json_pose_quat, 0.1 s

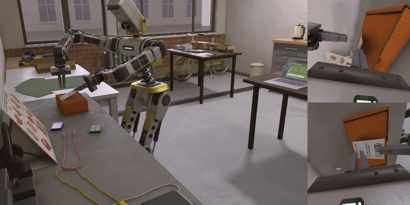R 522 -156 153, 3 0 -100, -97 24 -3, 9. L 447 -122 118, 91 -23 -34, -34 8 -94, 0. Base. Camera 1214 1416 563, -65 -70 -31, -73 69 -2
{"right": {"position": [0.522, -0.156, 0.153], "rotation": [0.009, -0.615, 0.788, -0.010], "gripper": 0.009}, "left": {"position": [0.447, -0.122, 0.118], "rotation": [0.351, -0.507, 0.644, -0.452], "gripper": 0.000}, "base": [0.000, 0.000, 0.000]}

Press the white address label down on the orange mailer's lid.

{"right": {"position": [0.523, -0.149, 0.128], "rotation": [0.010, -0.615, 0.788, -0.010], "gripper": 0.010}, "left": {"position": [0.443, -0.122, 0.106]}}
